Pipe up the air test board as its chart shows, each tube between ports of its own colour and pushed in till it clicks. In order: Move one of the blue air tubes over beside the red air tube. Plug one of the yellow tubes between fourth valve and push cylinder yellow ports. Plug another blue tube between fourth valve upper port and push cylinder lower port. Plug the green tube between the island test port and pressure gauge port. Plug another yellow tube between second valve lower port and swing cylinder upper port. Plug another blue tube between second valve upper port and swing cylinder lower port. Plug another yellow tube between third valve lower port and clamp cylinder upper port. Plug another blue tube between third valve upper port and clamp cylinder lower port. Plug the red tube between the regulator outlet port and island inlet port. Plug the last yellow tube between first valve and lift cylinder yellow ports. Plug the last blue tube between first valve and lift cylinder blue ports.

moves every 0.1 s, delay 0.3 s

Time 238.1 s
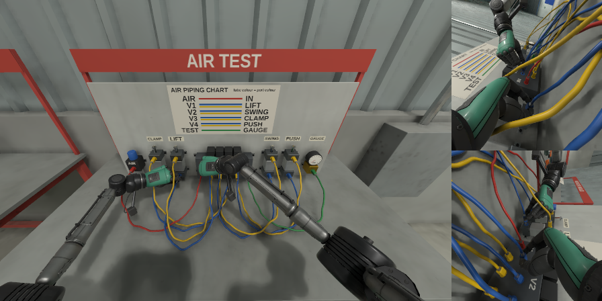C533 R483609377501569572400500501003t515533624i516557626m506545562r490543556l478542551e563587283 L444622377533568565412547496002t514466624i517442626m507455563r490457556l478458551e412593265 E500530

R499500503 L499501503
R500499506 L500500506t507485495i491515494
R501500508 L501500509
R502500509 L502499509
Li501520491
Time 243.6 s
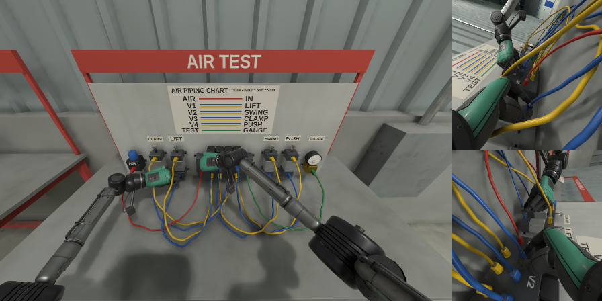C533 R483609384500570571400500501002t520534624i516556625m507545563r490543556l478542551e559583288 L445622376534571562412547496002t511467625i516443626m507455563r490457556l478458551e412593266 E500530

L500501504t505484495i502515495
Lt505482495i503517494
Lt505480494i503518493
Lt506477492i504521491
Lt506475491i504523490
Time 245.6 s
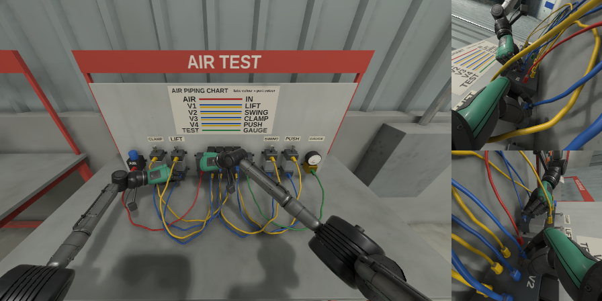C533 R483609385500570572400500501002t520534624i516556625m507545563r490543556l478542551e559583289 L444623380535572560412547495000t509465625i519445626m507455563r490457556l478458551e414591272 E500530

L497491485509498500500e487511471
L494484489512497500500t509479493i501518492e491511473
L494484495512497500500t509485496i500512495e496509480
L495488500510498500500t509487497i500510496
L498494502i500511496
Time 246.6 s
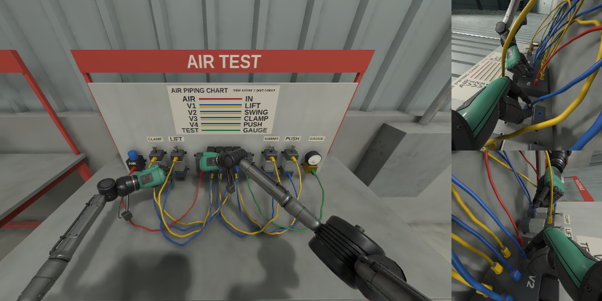C533 R483609384500570571400500501002t520534624i516556625m507545563r490543556l478542551e559583288 L441614374530557576412547500002t510466625i516443626m507455563r490457556l478458551e409597258 E500530

L504510505493501500500
L507518508487502500500
L507519509485502500500
L506516509487501500500t505484495i502515495
L504512509491501500500t505486496i502513496
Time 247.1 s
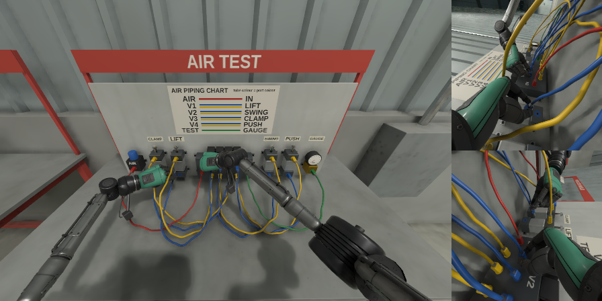C533 R483609385500570572400500501002t520534624i516556625m507545563r490543556l478542551e559583288 L442616374531561573412547499002t511467625i516443626m507455563r490457556l478458551e409596259 E500530

L503508508494501500500
L502505508496500500500
L502503507
hold
hold
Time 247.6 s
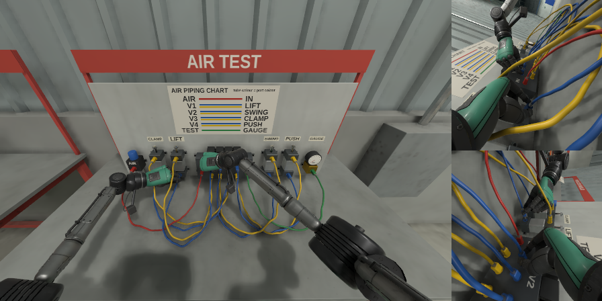C533 R483609385500570571400500501002t520534624i516556625m507545563r490543556l478542551e559583288 L444622377533572561412546493002t511466625i516443627m507455563r490457556l478458551e411592267 E500530

hold
L499502503
L498502503
L498502506
L499502508
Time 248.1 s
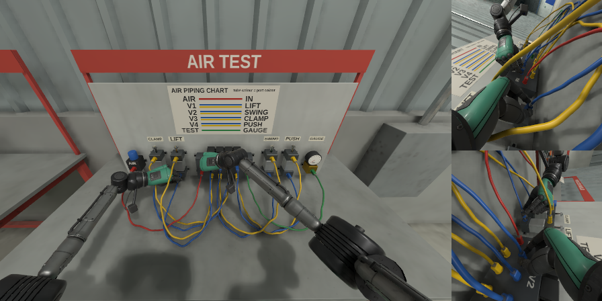C533 R483609385500570571400500501002t520534624i516556625m507545563r490543556l478542551e559583288 L445623378533573560412546492002t511466625i516443627m507455563r490457556l478458551e412592268 E500530

L501501508t505485496i503514495
L500500507t505483495i503516494
L499501507t505481494i503518493
L499501507t504479493i502519492
L499500508t505477492i502521491
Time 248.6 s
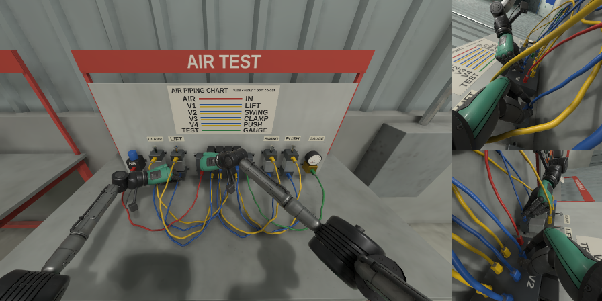C533 R483609385500570572400500501002t520534624i516556625m507545563r490543556l478542551e559583288 L444623379532573561412546492002t512467625i517444626m507455563r490457556l478458551e413591270 E500530

L498499508t505475491i503523490
hold
L499500507
L500501507499501501500
L499500506
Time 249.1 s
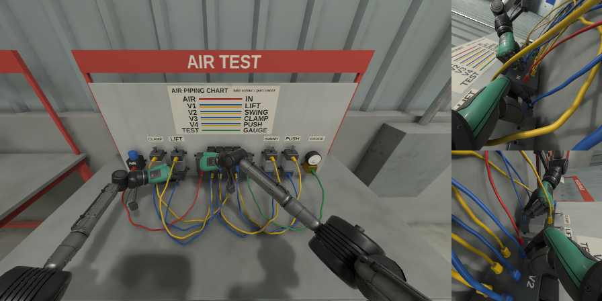C533 R483609385500570572400500501002t520534624i516556625m507545563r490543556l478542551e559583288 L444622380532572561412546492002t511466625i517444626m507455563r490457556l478458551e413591271 E500530

L499500506t507471489i505526489
L501501508501499501500t508464484i506532483
L502502510503498501500t508464483i507533482
L501502512505497501500t508463483
L500502513506497501500
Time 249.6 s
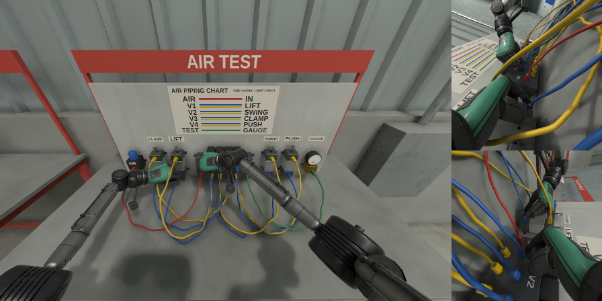C533 R483609385500570572400500501002t520534624i516556625m507545563r490543556l478542551e559583288 L444622381532572562412546492001t511466625i516445626m507455563r490457556l478458551e413591271 E500530

L499503514506497501500i506533481
L498504516506497501500i506533482
L499505515
L499503512
L499503513500499500500
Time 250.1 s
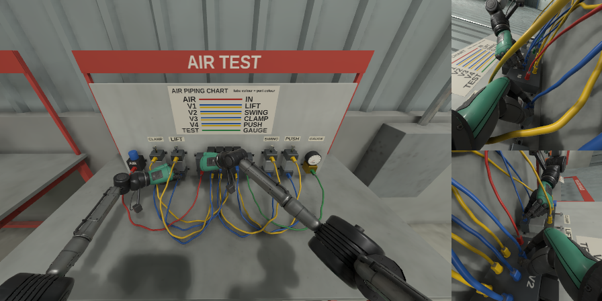C533 R483609385500570572400500501002t520534624i516556625m507545563r490543556l478542551e559583289 L444622383528566569411546492002t514466625i517445626m507455563r490457556l478458551e414593270 E500530

L499502514
hold
hold
hold
R501502505t499516495i503484494 L499503507t502481494i503518493
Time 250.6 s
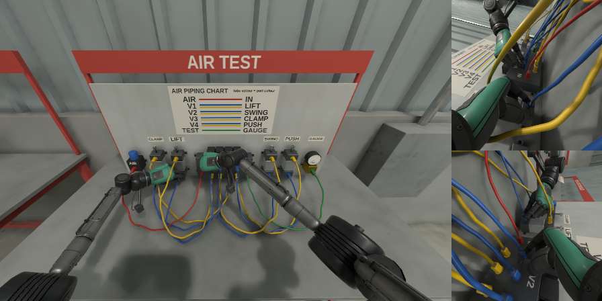C533 R483609385500570572400500501002t520534624i516556625m507545563r490543556l478542551e559583289 L444622384528565570411546493002t515466625i517445626m507455563r490457556l478458551e415593270 E500530

R501502500t500501500i500499500 L499503502t499500500i500501500
R500502499t500499500i500501500 L499503502t499501500i499499500
R501502500t500499500i499501500 L500503502t499502500i497499499
Rt501498499i500501499 L500501501500500500500t500502500i499500499
Rt501497499i500502499 L500500500t500503499i499499499
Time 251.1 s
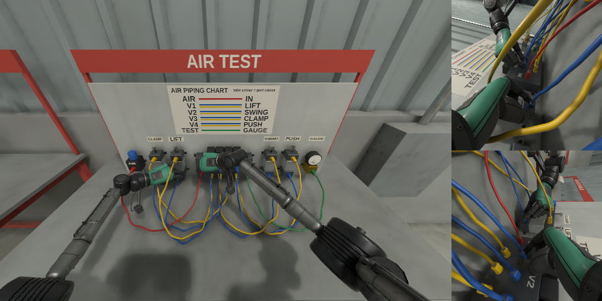C533 R483609383501569572400500501004t520532624i516558626m507545563r490543556l478542551e560584286 L444623382527565571411546492004t515467625i518442627m507455563r490457556l478458551e415594267 E500530

Rt498495500i499507499m500498503r500499504l500499503 Lt500506499i498493499m500501504r500500503l501502502
Rt496497501i499508500m500499504 Li498490498r500501503l501503503
Rt496498501i499505501m500499508r500498507l501498506 L500500499t501503500i499493499m499501508r500502507l500501504
Rt497500501r500500504l500499503 L500499497t501500500i500498500r500501504l500501503
Rt498500500i500499500m500501504r500501503l500500503 L499498497t500499500m500499504
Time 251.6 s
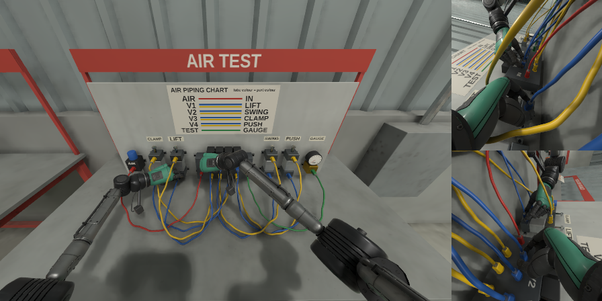C533 R483609383501569572400500501010t519528624i515564625m507544565r490542558l478541553e560584286 L444623382527565571411546492011t515472625i516437626m507456565r490458557l478460552e415594267 E500530

Rm500500502r500500502l500500502 Li500502500m500500502r500500502l500500502
Rm500500502 Lm500500502l501500502
Lm500500502r500500502
Rm499500502r500499501l500500501 Lm500500502r500500502l500500502
R500494497 L499497499l500500502
R500481492r500499501 L496491496r500500502
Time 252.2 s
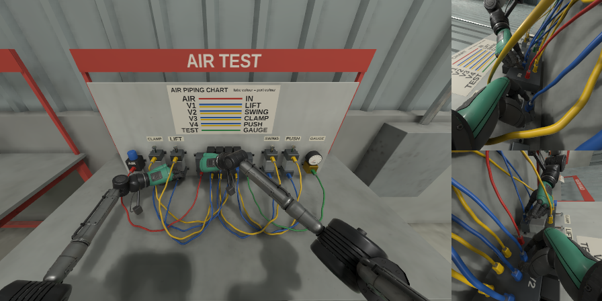C533 R483609383501569572400500501013t515527624i515566625m507543573r490541564l478540558e560584286 L444622382527565571411546492013t515473625i515433625m506457573r490459564l479461557e414594266 E500530

R500471482499500499500l501499501 L492484493r500501501
R499468469498501497500r500500501 L490478490
R505473461496502494500e518498499 L491476486500500501500e481496486
R520483459494502492500 L493475483500499503500
R535491464492502492500 L496476480501499505500
